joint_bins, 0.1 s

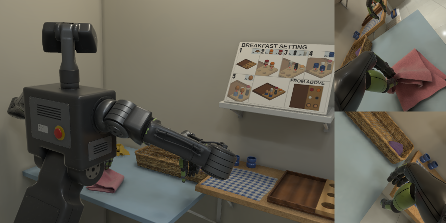R joints 39 67 -59 125 39 -58 46, 421 -233 123, 0 1 -100, 96 28 0, 46, tips 15 17 124, 21 77 126, 4 77 125, -12 77 122, -27 79 109. L joints 49 68 -80 111 104 -33 -54, 371 187 79, 5 -16 -99, -26 95 -17, 0, tips 17 -36 125, 22 -53 126, 7 -51 127, -12 -47 122, -28 -49 110. Torso joints 473. Base. Camera -708 -872 707, 81 53 -23, 55 -83 2

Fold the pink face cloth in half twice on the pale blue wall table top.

128 128 128 128 128 128 128 122 128 128 128 128 128 128 128 128 128 128 128 128 128 128 128 122 130 130 126 137 131 115 0 128 128 128 128 128 128 128 128 128 128 128 128 128 128 128 128 128 128 128
